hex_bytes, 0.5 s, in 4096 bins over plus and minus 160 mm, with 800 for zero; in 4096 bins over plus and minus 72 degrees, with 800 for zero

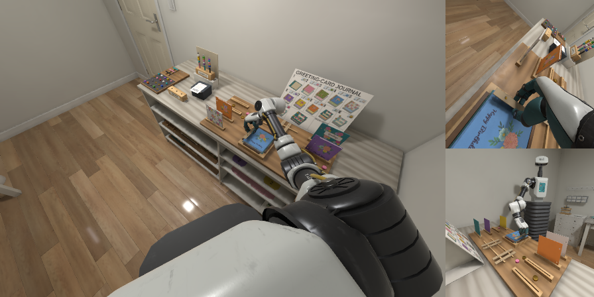R 161 647 572, 9 99 -8, -79 12 61, 13, tips 15 31 124, 24 60 125, 6 59 125, -10 43 56, -22 42 51. Base. Head -25 55. Camera 733, 0 82 57, 100 0 0

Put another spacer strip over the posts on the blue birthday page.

8088078397FC7FC801FEC800800800800800800800800800800800800800800800800800800800800
